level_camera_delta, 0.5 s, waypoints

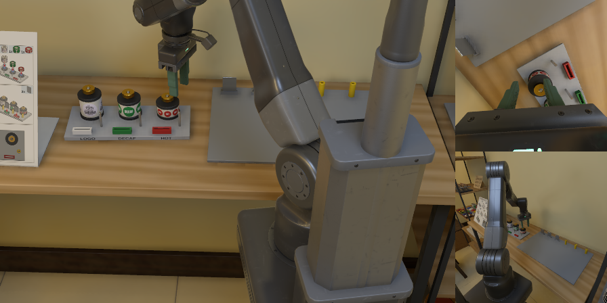R -108 884 1367, 0 100 1, -39 1 -92, 46. Base. Camera 975, 1 62 78, 100 -1 0

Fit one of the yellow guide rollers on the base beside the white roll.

R630490530500417500486 B500500500
